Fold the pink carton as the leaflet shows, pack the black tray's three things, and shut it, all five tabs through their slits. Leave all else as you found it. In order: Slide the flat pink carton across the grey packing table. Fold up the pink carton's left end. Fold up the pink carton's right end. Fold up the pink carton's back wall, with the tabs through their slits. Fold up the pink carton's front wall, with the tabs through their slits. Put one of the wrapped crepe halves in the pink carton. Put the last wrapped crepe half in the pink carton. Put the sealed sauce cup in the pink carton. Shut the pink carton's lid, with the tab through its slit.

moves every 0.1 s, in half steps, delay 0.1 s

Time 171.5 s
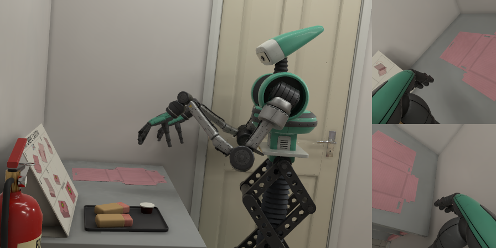C507 R490587796500600499400500507096t515488623i521606624m504606625r487607622l472604602e588575818 L478575688500600500600500493096t515512623i521394624m504394625r487393622l472396602e563577657

hold
B499502505
B496507519
B491513537
B487518552
B484521562
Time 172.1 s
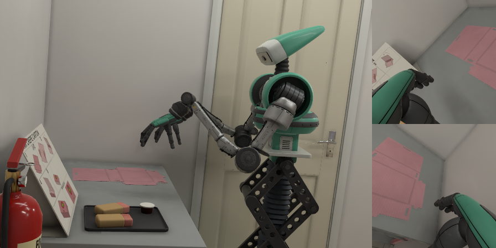C507 R486588780500600499400500497096t515488623i521606624m504606625r487607622l472604602e582575811 L485575671501600499600499502096t515512623i521394624m504394625r487393622l472396602e573577648

B484522564
B485520560
B488517550
B492512535
B496505516
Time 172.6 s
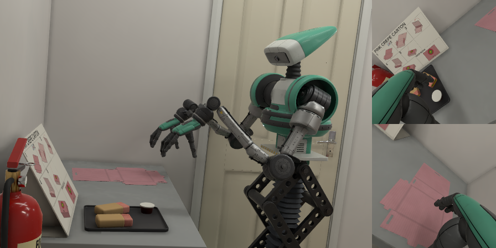C507 R486587744500600500403500477096t515488623i521606624m504606625r487607622l472604602e573575794 L506575637500600500598500522096t515512623i521394624m504394625r487393622l472396602e596577633

hold
R497502505
hold
hold
hold
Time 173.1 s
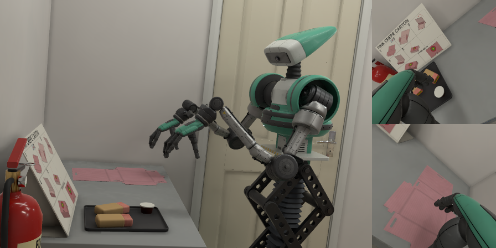C507 R485587744500600499403500477096t515488623i521606624m504606625r487607622l472604602e572575794 L506575637500600500597500522096t515512623i521394624m504394625r487393622l472396602e597577633

hold
hold
hold
hold
hold
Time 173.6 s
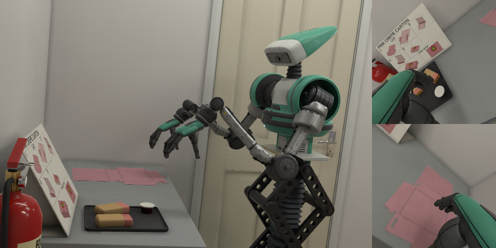C507 R485587744500600499403500477096t515488623i521606624m504606625r487607622l472604602e572575794 L506575637500600500597500522096t515512623i521394624m504394625r487393622l472396602e597577633

hold
Li498500500m500512501r500507501l500501501
Li496500500m500543488r500533498l502518507
Li495500500m501558464r502561474l505549500
Lm502542455r502554453l507562474
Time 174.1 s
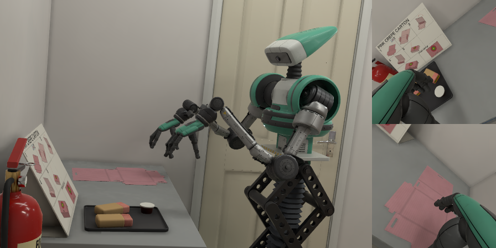C507 R485587744500600499403500477096t515488623i521606624m504606625r487607622l472604602e572575794 L506575637500600500597500522076t515512623i517395624m505447601r487446607l474434608e597577633

Li498500500m502518467r504529453l505542454
Lm501504486r502506474l503514460
Lm500502493r500501491l500500481
Lm500501495r500500495l501499494
Rm500499500 Lr500499496
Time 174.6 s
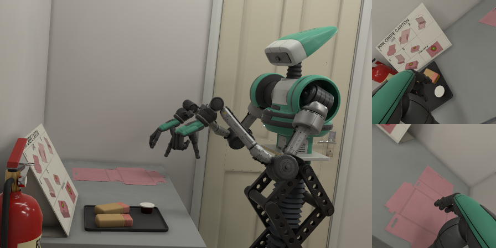C507 R485587743500600499403500477096t515488623i521606624m504606625r487607622l472604602e572575794 L506575637500600500597500522072t515512623i515394624m506456575r490460569l479461561e597577633

Ri498500500m500488501r500494501l500499500 Lr500500498
Ri496500500m500457488r500467498l502482507 Lr500500499
Ri495500500m501442464r502439474l505451500
Rm502458455r502446453l507438474
Ri498500500m502482467r504471452l505458454
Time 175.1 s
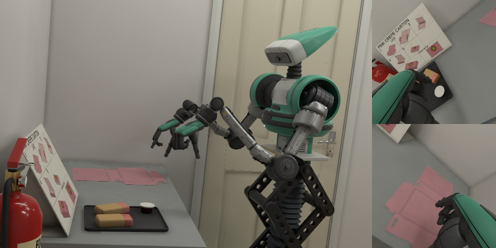C507 R485587743500600499403500477073t515488623i516604624m505548592r489546596l475553601e572575794 L506575637500600500597500522072t515512623i515394624m506457574r490460567l479461560e597577633

Rm501496486r502494474l503487462
Rm500498493r500499492l501500483
Rm500499495r500500495l501500494
R495496504500506500500t500505501i500496501m500500497l500500496 L502496509500504503500t500495501i500504501
R483488511500520500500 L508492527499514506500t500490502i500510502
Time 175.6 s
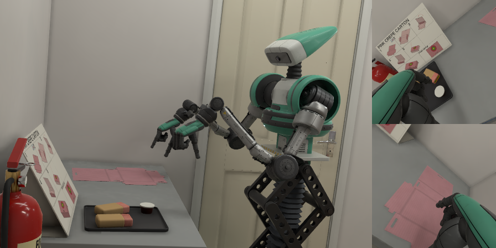C507 R485587744500600499402500480067t515491624i515603625m506543575r490540567l479539560e572575794 L506574638499600500598501520067t515509624i515397625m506457574r490460567l479461560e597577633

R474480518500532500500t500505501i500496501l500500499 L512488541502522509500t500489501i500511501
R471478521500534500500t500504501i500495501 L513486546501524512500t500489500i500513496
R469480519500534500500t500509502i500490502m500500498r500501498l501500499 L513486546500524510500t500490494i500511491
R471480518501536502500t500503501i500497501m500500499r500501500l501500500 L513486546502524509500t500489488i500512484
R472480520501536502500t500499499i500502499 L515486544502524509500t501489483i501510486
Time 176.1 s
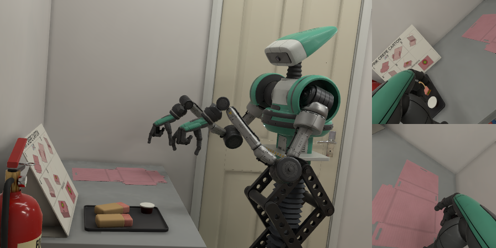C507 R477581749500600499401500512056t515498626i515595626m506544573r490540566l479539559e566574788 L510571651490600502600510498037t516490616i516420612m506457574r490460567l479461560e601579634

R472480520502534499500m500500501 L514486547501526512500t500494490i500504493
R469478519502534499500 L513484546501526512500t500495493i500502498
R469478519500536500500 L513486546502524509500t499496499i500503499m500500499r500500499l500500499
R471478521501536502500 L513486546502524509500t500499498i500500499m500499500
R472480520501534502500 L513486546501524512500t500496499i500503499m500500499
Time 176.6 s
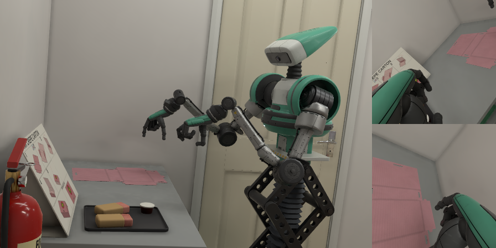C507 R469576754500600499409500540060t515495624i515598625m506544574r490540566l479539560e557570782 L513567662483598505596518478028t516483608i516424607m506456574r490460566l479461559e604580635

R471480518500534500500 L513486546501524512500t500500499i500499500m500500501
R471480518500534500500 L515488544502524509500
R477482516501528502500 L510490535502520509500
R489490509 L505494519
R497498502502504499500
